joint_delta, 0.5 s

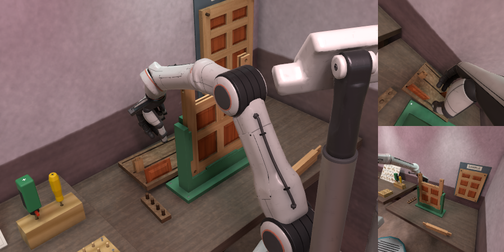R joints 21 27 86 -27 45 -10, 682 -279 214, -22 -17 -96, 93 -32 -16, 42, tips 22 35 177, 33 98 178, 9 98 178, -14 57 94, -30 56 84. Torso joints 430. Base. Camera -205 745 1133, 49 -67 -55, -83 -56 -5

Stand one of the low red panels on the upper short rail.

R496521593519325611501t500500500i500501500m500501500r500500500l500500500
